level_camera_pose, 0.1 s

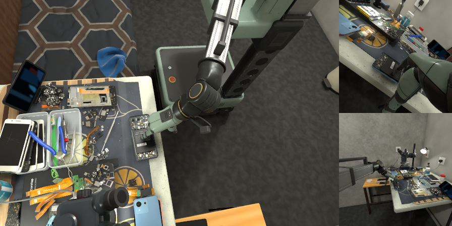R 67 714 256, 0 100 0, -97 0 -24, 70, tips 15 -11 123, 15 104 124, 6 43 74, -10 40 66. Camera 725, 13 90 42, 99 -14 0
R517678314500600500403500476070t500500500i500500500m500500500r500500500

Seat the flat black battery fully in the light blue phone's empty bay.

R517680314500600500403500476070
